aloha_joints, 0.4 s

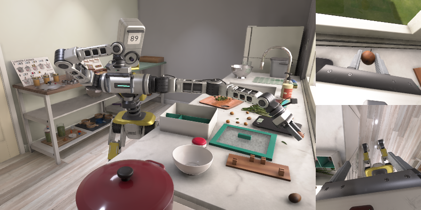R joints 125 8 -79 98 -53 98 -84, 276 38 215, 0 0 -100, 0 -100 0, 110. L joints 98 89 -100 42 78 -39 18, 344 880 59, 41 66 -63, 85 -53 0, 37. Torso joints 352. Base. Camera 1301 410 504, -93 -16 -33, -17 99 0
[1.711, 1.549, -1.745, 0.731, 1.357, -0.685, 0.313, 0.34, 2.181, 0.142, -1.386, 1.716, -0.925, 1.717, -1.460, 1.00, 0.352, 0.000, 0.000, 0.000]

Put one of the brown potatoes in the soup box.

[1.855, 1.567, -1.541, 0.805, 1.129, -0.931, 0.276, 0.31, 2.181, 0.142, -1.386, 1.716, -0.925, 1.717, -1.461, 1.00, 0.352, 0.000, 0.000, 0.000]
